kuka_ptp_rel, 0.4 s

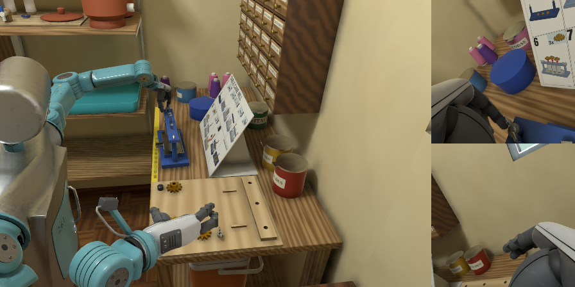R joints 43 35 17 138 75 -91 81, 443 -197 1148, 17 90 -40, 98 -18 2, 96, tips 15 -12 123, 21 106 124, 4 106 125. L joints 99 90 -79 96 59 -78 60, 471 619 989, 3 0 -100, -60 -80 -2, 20, tips 16 -21 124, 15 -70 125, 6 -43 74. Torso joints 237. Base. Camera 392 -678 1616, 20 82 -54, 98 -22 3

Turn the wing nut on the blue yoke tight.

R: PTP_REL {A1 -0.03, A2 0.01, A3 0.06, A4 0.03, A5 0.04, A6 -0.01, A7 0.00}
L: PTP_REL {A1 -0.35, A2 -1.83, A3 0.21, A4 -1.26, A5 -0.58, A6 -0.70, A7 1.21}
L: GRIP(11.9)
L: SET_thumb({thumb_x -0.6, thumb_y -3.1, thumb_z 0.0})
L: SET_index({index_x 1.1, index_y 5.0, index_z 0.3})
